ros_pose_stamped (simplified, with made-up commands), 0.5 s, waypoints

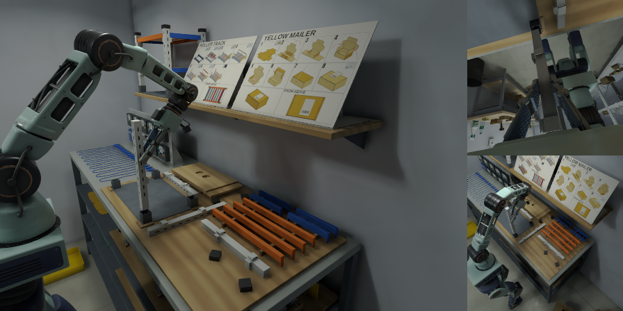R 388 139 271, -64 0 -77, 1 -100 -1, 24. Base. Camera 70 -777 568, 59 75 -30, 79 -62 1
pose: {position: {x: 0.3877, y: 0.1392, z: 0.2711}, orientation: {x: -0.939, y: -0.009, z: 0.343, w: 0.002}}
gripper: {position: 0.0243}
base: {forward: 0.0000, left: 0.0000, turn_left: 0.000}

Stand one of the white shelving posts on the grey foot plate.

pose: {position: {x: 0.3880, y: 0.1378, z: 0.2617}, orientation: {x: -0.941, y: -0.003, z: 0.340, w: 0.001}}
gripper: {position: 0.0130}
